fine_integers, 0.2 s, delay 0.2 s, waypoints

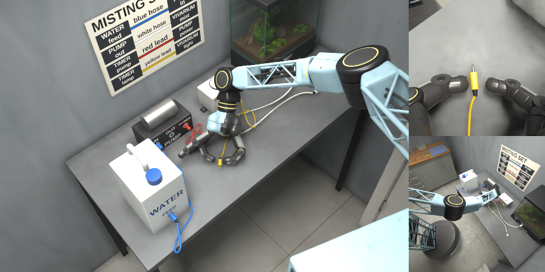R 719 153 9, -50 40 -77, 53 84 10, 23, tips 0 -24 158, 30 124 157, 0 22 160, -30 123 158. Camera -18 392 1106, 61 -17 -78, -36 -93 -8
71854,15338,915,-6412,-23966,-3586,2291,0,-2384,15786,3034,12443,15675,0,2237,16017,-3034,12338,15819

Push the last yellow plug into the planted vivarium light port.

71818,15310,573,-6489,-23897,-3412,1269,0,-1884,15785,3034,12441,15675,0,1737,16017,-3034,12463,15686
